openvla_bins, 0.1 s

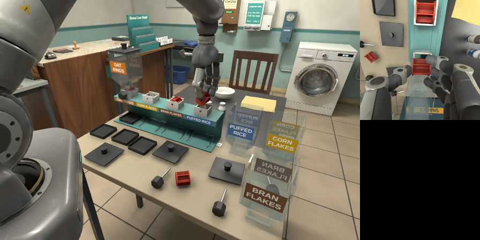R 91 -110 786, 0 88 47, 49 -41 77, 39, tips 0 -29 176, 30 21 176, 0 33 179, -30 21 176. Base. Camera 512, 0 -88 -48

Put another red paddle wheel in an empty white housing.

129 128 128 128 128 128 40 128 128 128 128 128 128 128 128 128 128 128 128 128 128 128
